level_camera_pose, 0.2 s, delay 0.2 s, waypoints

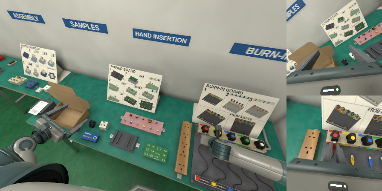R 398 780 344, 21 78 59, 94 -1 -33, 15. L -375 600 392, 32 42 85, 80 37 -48, 128. Base. Camera 840, 0 75 66, 100 0 0
R600695336521578559594499467015 L406650348532542585580537452128 B500500500

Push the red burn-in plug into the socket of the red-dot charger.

R600695339521578560594500467000 B500501500
